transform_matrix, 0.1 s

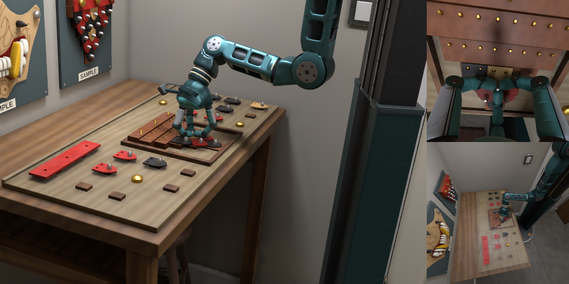R 359 -69 30, 0 0 -100, -72 -69 0, 7, tips 0 -12 135, 10 6 135, -10 6 135. Base. Camera 329 1295 601, -2 -92 -39, -100 -1 7
matrix: 0.691 -0.723 -0.002 0.359 -0.723 -0.691 0.001 -0.069 -0.002 0.001 -1.000 0.030; gripper: 0.007; thumb: 0.000 -0.012 0.135; index: 0.010 0.006 0.135; middle: -0.010 0.006 0.135
base: 0.000 0.000 0.000

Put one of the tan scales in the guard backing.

matrix: 0.692 -0.722 -0.002 0.359 -0.722 -0.692 0.001 -0.068 -0.002 0.001 -1.000 0.029; gripper: 0.012; thumb: 0.000 -0.015 0.136; index: 0.013 0.007 0.136; middle: -0.013 0.007 0.136
base: 0.000 0.000 0.001
